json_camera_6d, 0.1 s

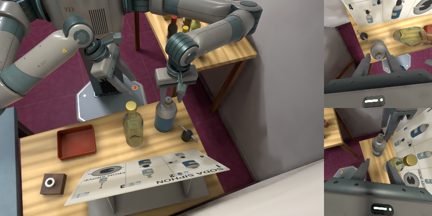R -116 -81 765, 43 49 76, -11 86 -49, 60. L 34 -31 787, -7 49 87, -98 14 -16, 54. Base. Camera 922, 8 -49 -87
{"right": {"position": [-0.116, -0.081, 0.765], "rotation": [0.895, -0.130, -0.427, -0.110, 0.863, -0.494], "gripper": 0.060}, "left": {"position": [0.034, -0.031, 0.787], "rotation": [0.205, 0.858, -0.470, -0.976, 0.144, -0.163], "gripper": 0.054}, "base": [0.000, 0.000, 0.000]}

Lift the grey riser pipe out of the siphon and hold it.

{"right": {"position": [-0.116, -0.081, 0.766], "rotation": [0.895, -0.130, -0.427, -0.110, 0.863, -0.494], "gripper": 0.060}, "left": {"position": [0.029, -0.053, 0.782], "rotation": [0.204, 0.863, -0.462, -0.976, 0.142, -0.166], "gripper": 0.054}, "base": [0.000, 0.000, 0.000]}
